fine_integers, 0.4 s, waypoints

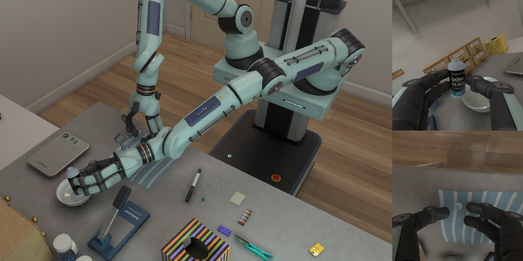R 698 -230 15, 28 0 -96, 1 100 0, 29, tips 0 -27 159, 15 26 160, -15 24 160. L 980 -195 99, 88 -47 -6, -44 -79 -42, 29, tips 0 26 177, 15 -26 178, -15 -26 178. Camera 1286 394 843, -60 -40 -69, -56 83 0
69802,-22982,1450,68,28601,-54,2943,0,-2716,15885,1517,2596,16049,-1517,2358,16000,98034,-19503,9947,20263,-10077,21319,2880,0,2551,17652,1517,-2600,17763,-1517,-2559,17806

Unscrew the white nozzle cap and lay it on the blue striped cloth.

69813,-22991,1625,68,28601,-53,3435,0,-2947,15909,1517,2816,15970,-1517,2739,15990,98030,-19502,9963,20262,-10076,21321,1393,0,333,16837,1517,-912,17236,-1517,-577,17116
